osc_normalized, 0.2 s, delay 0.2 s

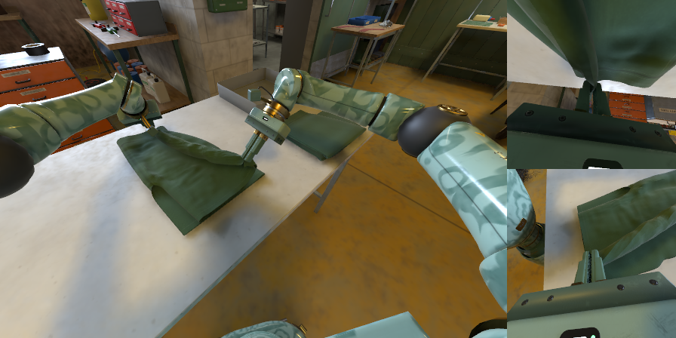R 546 -71 96, -36 63 -68, 87 50 0, 4. L 825 249 61, 59 16 -79, -27 96 0, 8. Base. Head -12 48. Camera 214 -16 417, 65 -14 -74, -21 -98 0

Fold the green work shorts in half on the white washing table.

[0.031, -0.050, -0.120, 0.031, 0.023, 0.000, 1.00, 0.002, -0.006, -0.025, 0.000, 0.000, 0.000, 0.88, 0.000, 0.000, 0.000, 0.000, 0.000]
